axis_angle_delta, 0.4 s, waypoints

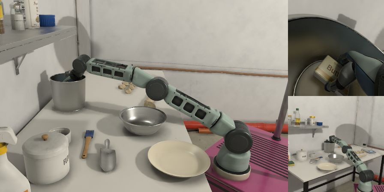R 740 -870 928, 16 6 -99, 5 -100 -5, 58, tips 12 3 105, 18 73 105, 3 73 106, -11 72 102, -24 71 92. Camera 1361 289 1392, -69 -64 -34, -69 72 5

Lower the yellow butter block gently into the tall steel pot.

position: 0.1 -0.2 -1.0; rotation: 0.95 -0.04 0.31 1.3; gripper: 4.3; thumb: 0.1 2.7 -0.2; index: 0.0 -1.6 -0.2; middle: -0.1 -0.8 -0.1; ring: 0.0 -0.4 0.0; little: 0.0 -0.1 0.0
